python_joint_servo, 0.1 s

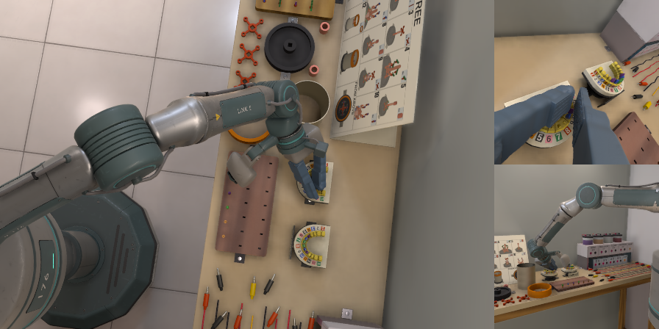R joints -36 78 58 -62 63 -64, 708 257 72, 47 -63 -62, -69 -70 18, 6. Torso joints 380. Base. Camera 559 135 1301, 0 13 -99, 99 13 1
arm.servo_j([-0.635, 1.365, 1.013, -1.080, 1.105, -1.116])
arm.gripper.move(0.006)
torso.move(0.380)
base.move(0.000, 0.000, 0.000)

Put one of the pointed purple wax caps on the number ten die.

arm.servo_j([-0.634, 1.367, 1.011, -1.081, 1.104, -1.118])
arm.gripper.move(0.011)
